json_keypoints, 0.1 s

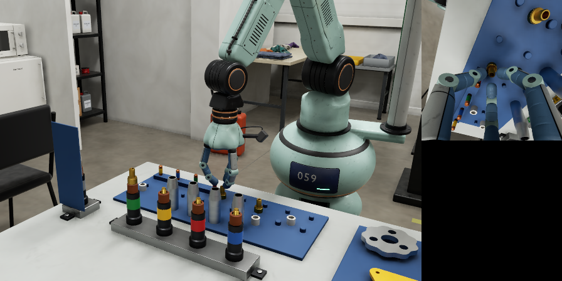R 376 -178 56, 0 0 -100, 98 -18 0, 19, tips 0 -18 146, 15 9 147, -15 9 146. Base. Camera 1252 136 469, -88 -35 -32, -37 93 2
{"arm": {"points": [375.6, -177.7, 176.3, 356.4, -174.0, 56.3, 395.1, -181.1, 56.4], "thumb": [0.0, -17.6, 146.3], "index": [15.4, 8.7, 146.7], "middle": [-15.5, 8.7, 146.2]}, "base": [0.0, 0.0, 0.000]}

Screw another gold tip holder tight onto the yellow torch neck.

{"arm": {"points": [374.6, -177.4, 165.3, 356.4, -173.8, 45.3, 393.2, -180.7, 45.4], "thumb": [0.0, -15.6, 146.3], "index": [13.4, 7.7, 146.7], "middle": [-15.0, 8.5, 146.2]}, "base": [-0.1, 0.1, 0.000]}
